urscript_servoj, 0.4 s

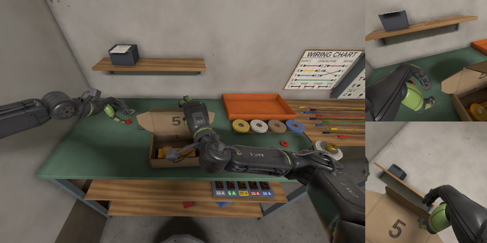R joints 56 34 -76 130 -23 -78 77, 502 -27 259, 79 18 -59, 57 12 81, 36, tips 15 21 124, 24 73 125, 7 73 125, -10 41 63, -22 39 58. L joints 102 63 -111 102 82 -29 55, 560 224 196, 8 -50 -87, -100 -1 -8, 36, tips 15 -21 124, 24 -72 125, 6 -72 125, -10 -40 66, -21 -39 60. Torso joints 471. Base. Camera 106 -3 594, 72 -3 -69, -5 -100 0
servoj([0.9853, 0.5854, -1.3223, 2.2740, -0.4075, -1.3533, 1.3471]) # right
rq_move(158) # right
set_thumb([0.015, 0.021, 0.124]) # right
set_index([0.024, 0.073, 0.125]) # right
set_middle([0.007, 0.073, 0.125]) # right
set_ring([-0.010, 0.041, 0.063]) # right
set_little([-0.022, 0.039, 0.058]) # right
servoj([1.7863, 1.0934, -1.9423, 1.7794, 1.4271, -0.5130, 0.9598]) # left
rq_move(160) # left
set_thumb([0.015, -0.021, 0.124]) # left
set_index([0.024, -0.072, 0.125]) # left
set_middle([0.006, -0.072, 0.125]) # left
set_ring([-0.010, -0.040, 0.066]) # left
set_little([-0.021, -0.039, 0.060]) # left
set_torso([0.471])
set_base([0.000, 0.000, 0.0000])

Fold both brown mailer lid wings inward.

servoj([1.0782, 0.7647, -1.1229, 2.3955, 0.1642, -1.3758, 1.2779]) # right
set_ring([-0.010, 0.041, 0.065]) # right
set_little([-0.021, 0.039, 0.059]) # right
servoj([1.7845, 1.0789, -1.9411, 1.7696, 1.4348, -0.5196, 0.9625]) # left
rq_move(161) # left
set_ring([-0.011, -0.040, 0.066]) # left
set_little([-0.021, -0.040, 0.060]) # left
set_base([0.000, 0.000, 0.0001])
